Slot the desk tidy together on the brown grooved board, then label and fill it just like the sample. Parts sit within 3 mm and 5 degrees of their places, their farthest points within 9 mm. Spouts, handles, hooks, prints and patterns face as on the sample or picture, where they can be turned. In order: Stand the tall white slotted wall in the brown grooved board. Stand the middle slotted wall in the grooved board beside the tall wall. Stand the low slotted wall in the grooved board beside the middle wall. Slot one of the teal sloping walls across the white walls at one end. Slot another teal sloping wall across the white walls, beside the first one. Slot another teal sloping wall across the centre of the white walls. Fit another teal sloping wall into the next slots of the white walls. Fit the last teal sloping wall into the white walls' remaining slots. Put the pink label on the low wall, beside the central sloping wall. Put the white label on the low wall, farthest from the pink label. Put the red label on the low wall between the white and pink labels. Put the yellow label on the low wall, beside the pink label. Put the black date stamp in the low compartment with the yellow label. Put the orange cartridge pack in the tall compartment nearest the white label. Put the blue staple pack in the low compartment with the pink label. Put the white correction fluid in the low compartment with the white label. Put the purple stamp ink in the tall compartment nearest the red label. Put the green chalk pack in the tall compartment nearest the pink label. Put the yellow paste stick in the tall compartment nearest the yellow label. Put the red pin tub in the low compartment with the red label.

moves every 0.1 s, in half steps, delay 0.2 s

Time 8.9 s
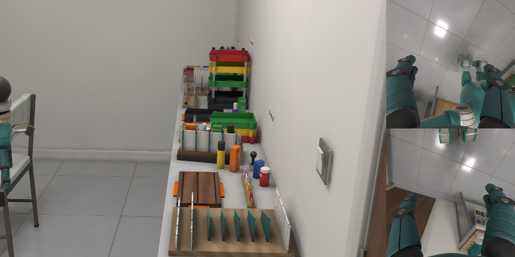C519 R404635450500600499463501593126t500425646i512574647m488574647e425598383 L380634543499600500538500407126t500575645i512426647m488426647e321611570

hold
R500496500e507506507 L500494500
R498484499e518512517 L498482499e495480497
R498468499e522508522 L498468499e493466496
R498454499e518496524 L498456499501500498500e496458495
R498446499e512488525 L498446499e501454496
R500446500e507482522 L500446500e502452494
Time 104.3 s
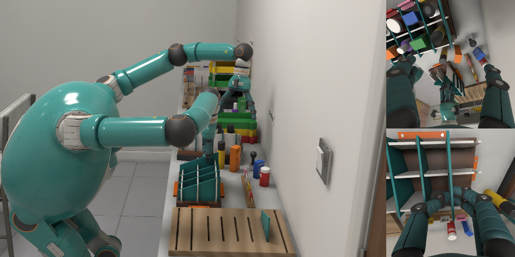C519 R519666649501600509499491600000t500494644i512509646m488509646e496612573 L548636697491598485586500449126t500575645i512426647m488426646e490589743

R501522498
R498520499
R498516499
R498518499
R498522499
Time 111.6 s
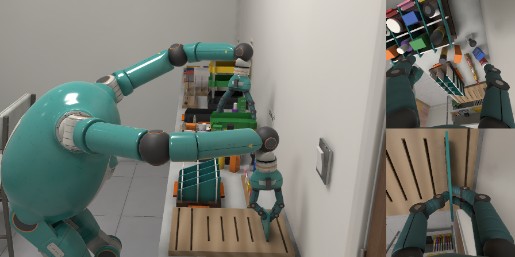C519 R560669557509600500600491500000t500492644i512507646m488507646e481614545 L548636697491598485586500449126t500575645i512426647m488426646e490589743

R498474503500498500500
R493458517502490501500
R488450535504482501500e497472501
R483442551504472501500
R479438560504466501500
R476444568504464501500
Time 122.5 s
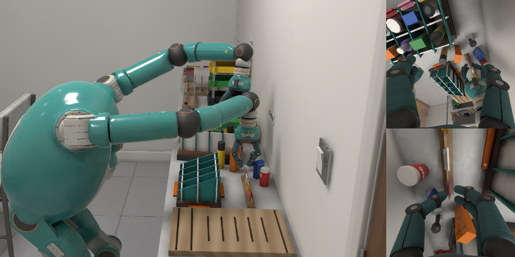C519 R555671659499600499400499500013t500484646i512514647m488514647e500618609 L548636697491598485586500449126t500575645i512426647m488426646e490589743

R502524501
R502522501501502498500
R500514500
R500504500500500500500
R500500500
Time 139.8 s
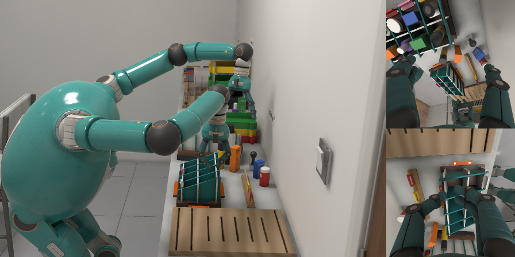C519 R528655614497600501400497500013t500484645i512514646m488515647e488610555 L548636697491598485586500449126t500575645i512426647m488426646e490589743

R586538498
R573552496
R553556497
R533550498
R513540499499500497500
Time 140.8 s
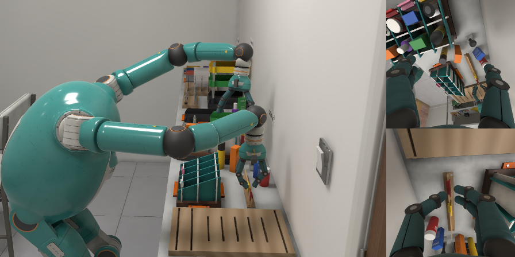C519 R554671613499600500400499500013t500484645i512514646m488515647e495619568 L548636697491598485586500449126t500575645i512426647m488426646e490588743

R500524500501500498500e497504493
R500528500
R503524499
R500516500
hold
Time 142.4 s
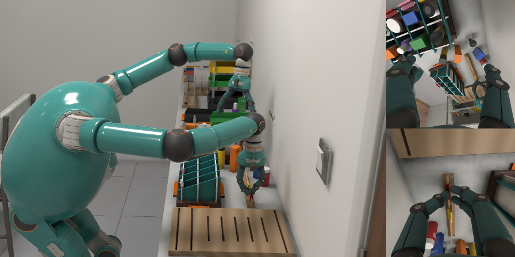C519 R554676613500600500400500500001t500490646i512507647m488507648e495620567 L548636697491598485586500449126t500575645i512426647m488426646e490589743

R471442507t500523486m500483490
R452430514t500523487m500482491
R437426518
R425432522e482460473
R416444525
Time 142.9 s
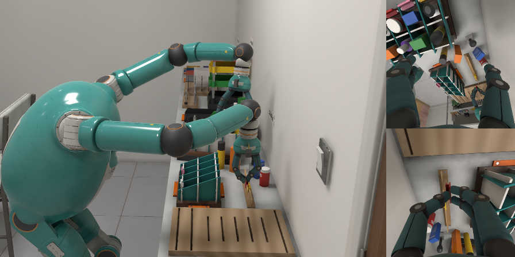C519 R548664615501600500400501500000t500492645i512506646m488506646e494615565 L548636697491598485586500449126t500575645i512426647m488426646e490589743

R407462527
R402480528
R399494529
R399506529e492492487
R402522528e494498491
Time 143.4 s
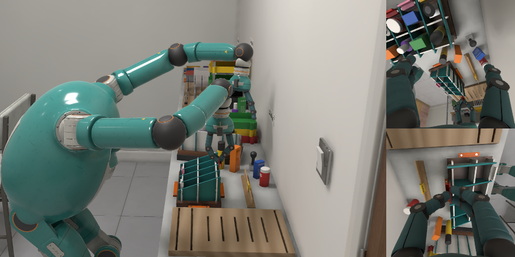C519 R522651622501600500400501500000t500492645i512506646m488506646e488608557 L548636697491598485586500449126t500575645i512426647m488426646e490589743

R410538526e497506493
R428550521e503516499
R448552516e506526502
R473546508e504522501
R491532503e503518499
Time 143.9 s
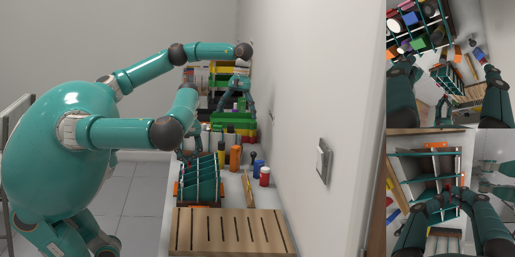C519 R500658628501600499400501500000t500492645i512506646m488506646e488608555 L548635697491598485586500449126t500575645i512426647m488426646e489588743

R497516501e501512498
R500506500e500502500
hold
hold
hold
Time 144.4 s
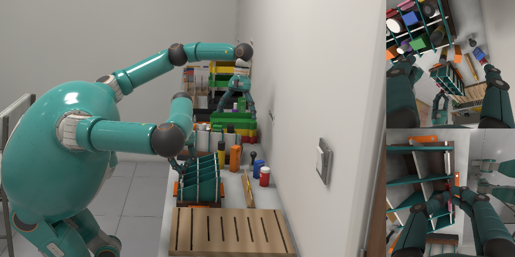C519 R496666629500600500400500500000t500492645i512506646m488506646e488612555 L548636697491598485586500449126t500575645i512426647m488426646e490588743

R500502500
R500506500502500501500
R498508499
R498508499
R499510502
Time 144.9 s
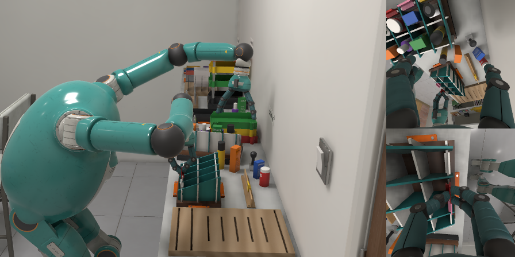C519 R496667629500600500400500500000t500492645i512506646m488506646e488613555 L548636697491598485586500449126t500575645i512426647m488426646e490588743

R499512502
R500512500499500502500
R500510500
R500510500
R500510500
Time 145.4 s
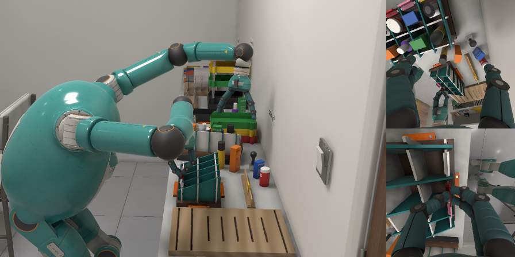C519 R496669629499600500400499500000t500492645i512506646m488506646e488614555 L548636697491598485586500449126t500575645i512426647m488426646e490588743

R500512500
R500512500
R500510500
R500500500
hold
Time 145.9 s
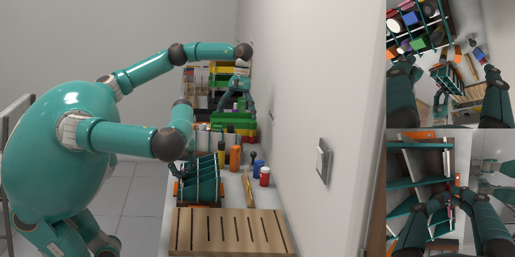C519 R496672629499600500400499500000t500492645i512506646m488506646e489616555 L548636697491598485586500449126t500575645i512426647m488426646e490588743

hold
hold
hold
hold
Rt500515493i500488495m500488495
Rt500504499i500497499m500497499
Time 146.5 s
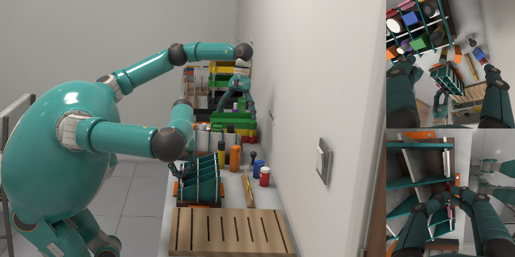C519 R496671629499600500400499500000t500492645i512506646m488506646e489616555 L548636697491598485586500449126t500575645i512426647m488426646e490588743

Rt500499500i500501500m500501500
Rt500498500i500502500m500502500
Rt500497499i500503499m500503499
Rt500495500i500506500m500507500
R500502500t500494500i500507500m500507500
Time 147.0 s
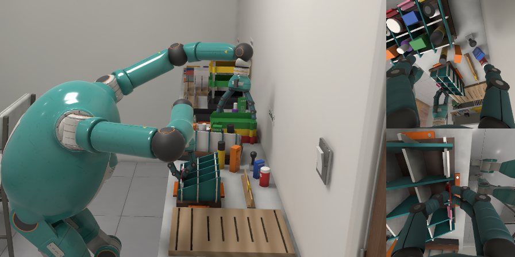C519 R496671629499600500400499500002t500489645i512508646m488508647e489616555 L548636697491598485586500449126t500575645i512426647m488426646e490588743

Rt500496500
Rt500498500
Rm500501500
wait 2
R500496500
R500486500
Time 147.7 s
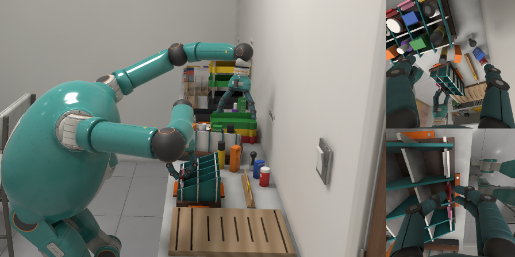C519 R496672629499600500400499500014t500484645i512515646m488515647e489616555 L548636697491598485586500449126t500575645i512426647m488426646e490588743

R504470501t500501500m500499500
R513452499t500504499i500497499m500497499
R529444500t500501500i500500501m500499500
R559452499i500499500
R583466498t500498501
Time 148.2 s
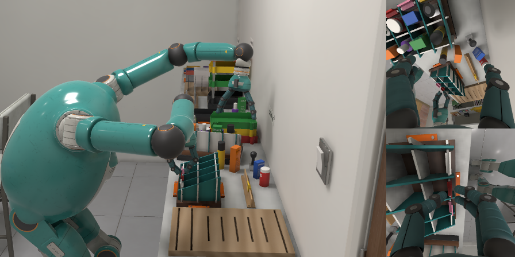C519 R498664629499600500400499500011t500486645i512514646m488514646e489612556 L548636697491598485586500449126t500575645i512426647m488426646e490588743

R598484498
R602494499e516500530
R602500499499500497500e517500533
R602502499e518500538
R603504497
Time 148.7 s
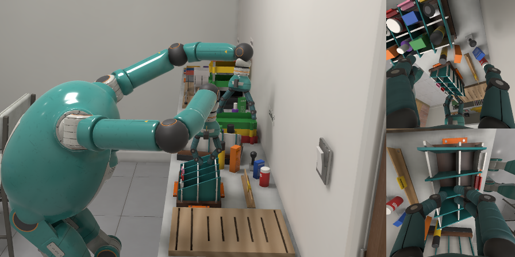C519 R522657629498600500400498500013t500484646i512514646m488514646e492611563 L548636697491598485586500449126t500575645i512426647m488426646e490588743

R600504498
R596518497
R583532498
R553550500
R526556501
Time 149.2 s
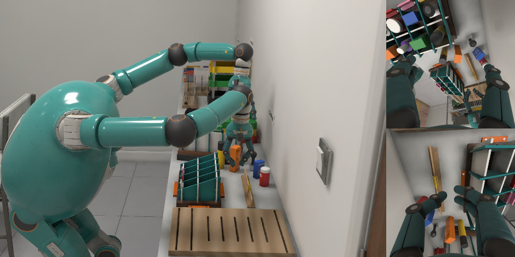C519 R549660628499600500400499500013t500484646i512514646m488514646e498613577 L548636697491598485586500449126t500575645i512426647m488426646e490588743

R510546499
R503530499499500497500
R500514500
hold
hold
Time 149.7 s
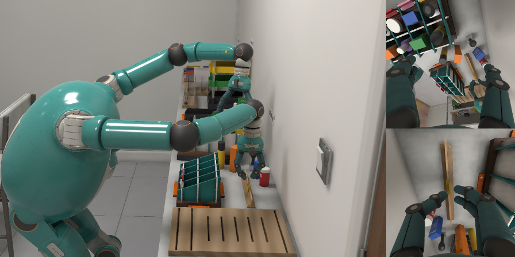C519 R554670628500600500400500500013t500484646i512514646m488514646e499619579 L548636697491598485586500449126t500575645i512426647m488426646e490588743

R502512501
R502522501e500504500
R502528501
R501524498
R501516498
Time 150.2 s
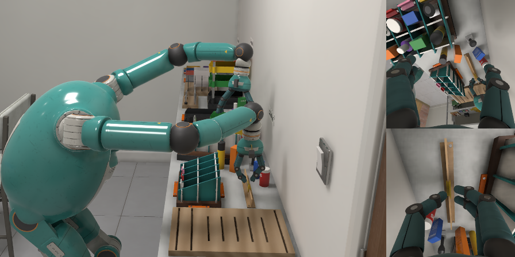C519 R554674628500600500400500500013t500484646i512514646m488514646e499620579 L548636697491598485586500449126t500575645i512426647m488426646e490588743

hold
R500500500
Rt500505500i500497500m500496500
Ri500496500m500495500
Rt500506500
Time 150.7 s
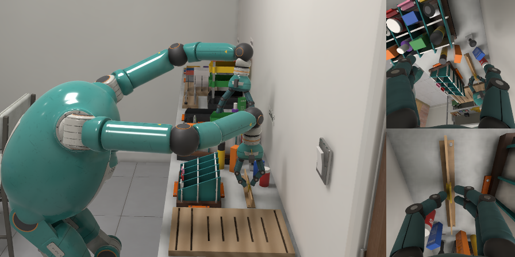C519 R555677628500600500400500500013t500484646i512514646m488514646e499621579 L548636697491598485586500449126t500575645i512426647m488426646e490588743

Rt500506500i500496500m500495500
Rt500505500i500496500m500495500
Rt500505500i500496500m500495500
Rt500502499i500500501m500499499
Rt500510495i500494497m500493496
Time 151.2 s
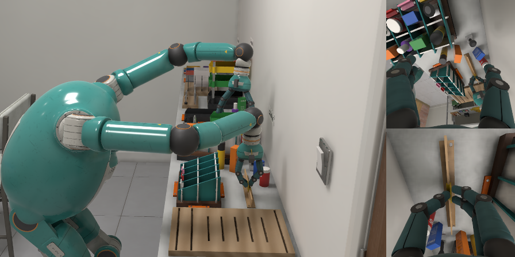C519 R555677628500600500400500500000t500491646i512509647m488509647e499621579 L548636697491598485586500449126t500575645i512426647m488426646e490588743

Rt500519489i500487493m500486492
Rt500524485i500482490m500480490
R500498500t500523486m500481491
R499486502i500483492
R498472503
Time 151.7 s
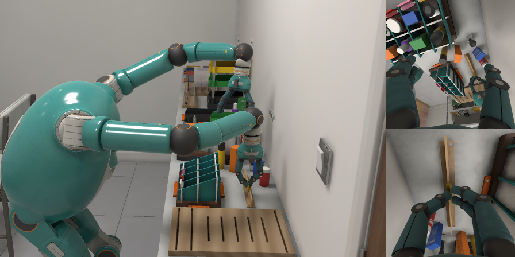C519 R555677628500600500400500500000t500494645i512508646m488508646e499621579 L548636697491598485586500449126t500575645i512426647m488426646e490588743

R484454509
R468440515
R451430523
R436426531e492456487
R424432538
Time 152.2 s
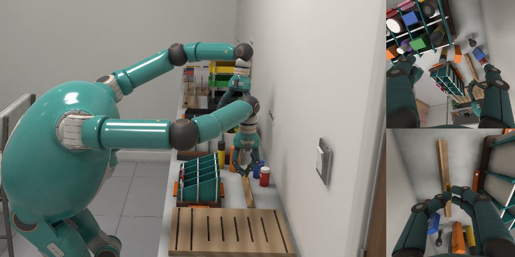C519 R548663631501600500400501500000t500494645i512508646m488508646e498615577 L548636697491598485586500449126t500575645i512426647m488426646e490588743

R414444541
R408466544
R404482546
R401494547
R400504548e503494514
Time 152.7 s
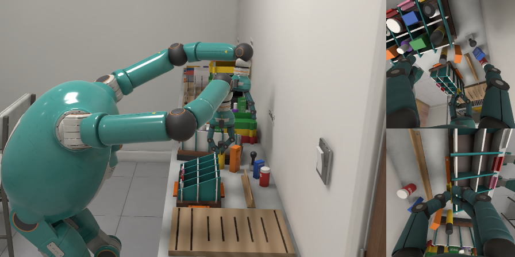C519 R527651641501600500400501500000t500494645i512508646m488508646e496608575 L548636697491598485586500449126t500575645i512426647m488426646e490588743

R406520547e505500518
R411536544e507508522
R429550534
R449554526
R471548514
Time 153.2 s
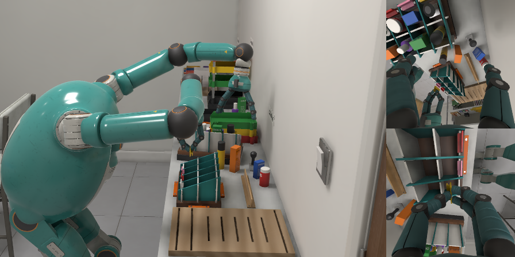C519 R500658654501600499400501500000t500494645i512508646m488508646e498609581 L548636697491598485586500449126t500575645i512426647m488426646e490588743

R489534505502500501500
R497518501
hold
R502500501
hold
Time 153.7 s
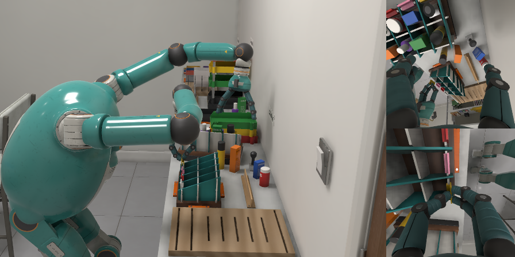C519 R496666656500600500400500501000t500494645i512508646m488508646e499613582 L548636697491598485586500449126t500575645i512426647m488426646e490588743

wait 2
R500502500
R501504498
R501508498501500503500
R501508498
R501508498
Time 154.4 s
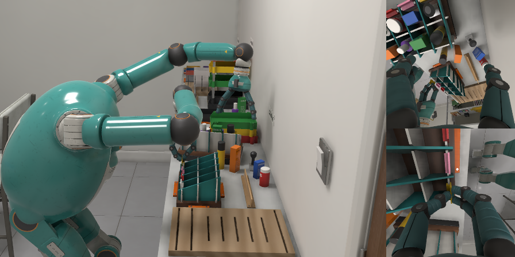C519 R496666656500600500400500500000t500494645i512508646m488508646e499614582 L548636697491598485586500449126t500575645i512426647m488426646e490588743

R500510500
R500512500
R502510501
R502510501
R500510500
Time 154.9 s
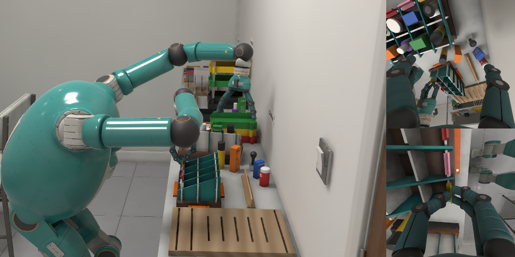C519 R497669656499600500400499501000t500494645i512508646m488508646e499616582 L548636697491598485586500449126t500575645i512426647m488426646e490588743

R500512500
R500512500
R500512500t500522487i500483491
R500500500
hold
